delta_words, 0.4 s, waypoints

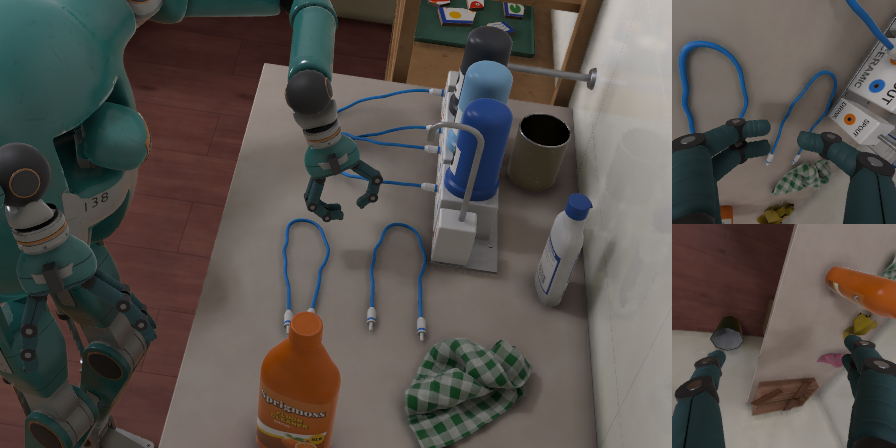R -206 1024 772, 32 90 -29, 94 -25 25, 126, tips 0 -75 146, 12 74 147, -12 74 147. L 141 1222 1228, 38 91 -18, 91 -33 23, 26, tips 0 22 129, 12 -21 130, -12 -21 130. Camera 1309, 7 71 70, 100 -9 0

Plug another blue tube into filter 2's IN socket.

R right 0 tipaway 0i500500500m500500500 L left 43 down 13 near 108 tipaway 7 cw 21 tipleft 12 open 1t500500500i500500500m500500500
